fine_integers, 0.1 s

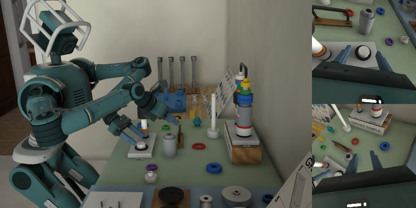R 516 -188 189, 58 47 -67, 63 -78 0, 36. L 359 -54 59, 79 -22 -57, -27 -96 1, 74. Base. Camera 577 -1297 596, -10 95 -29, 99 9 -5
51615,-18793,18902,-24947,-8816,-11077,3584,35898,-5372,5883,26523,-3556,13767,7384,0,0,0

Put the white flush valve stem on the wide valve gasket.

51626,-18779,18890,-24950,-8818,-11077,3584,37904,-5189,8090,28379,-58,12764,7384,-16,14,1
